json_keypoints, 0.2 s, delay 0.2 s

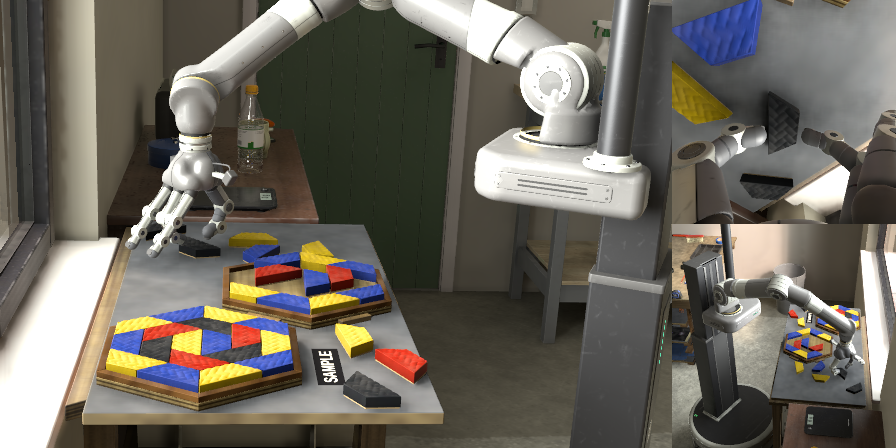R 687 164 875, 0 0 -100, 32 95 0, 42, tips 0 -34 158, 30 123 159, 0 32 160, -30 124 158. Base. Camera -270 1809 1465, 36 -89 -28, -92 -39 5
{"arm": {"points": [687.7, 164.3, 995.1, 677.0, 134.4, 875.2, 697.3, 193.6, 875.0], "thumb": [0.0, -33.8, 157.7], "index": [30.3, 122.8, 158.8], "middle": [0.0, 32.0, 160.4], "ring": [-30.3, 123.9, 157.6]}, "base": [0.0, 0.0, 0.000]}

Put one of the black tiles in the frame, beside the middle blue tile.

{"arm": {"points": [687.6, 164.3, 986.2, 678.9, 139.2, 866.3, 695.9, 189.0, 866.1], "thumb": [0.0, -31.4, 157.8], "index": [30.3, 125.0, 156.6], "middle": [0.0, 26.7, 159.4], "ring": [-30.3, 124.3, 157.5]}}
